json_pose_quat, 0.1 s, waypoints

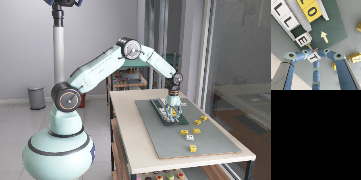R 580 170 56, 0 0 -100, 46 -89 0, 25, tips 0 -21 147, 14 8 144, -20 13 147. Base. Camera 102 -1073 658, 19 93 -31, 98 -20 1
{"arm": {"position": [0.580, 0.170, 0.056], "rotation": [0.001, 0.972, 0.236, 0.000], "gripper": 0.025, "thumb": [0.000, -0.021, 0.147], "index": [0.014, 0.008, 0.144], "middle": [-0.020, 0.013, 0.147]}, "base": [0.000, 0.000, 0.000]}

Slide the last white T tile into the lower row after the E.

{"arm": {"position": [0.580, 0.172, 0.045], "rotation": [0.000, 0.971, 0.239, -0.001], "gripper": 0.010, "thumb": [0.000, -0.015, 0.145], "middle": [-0.014, 0.005, 0.144]}}
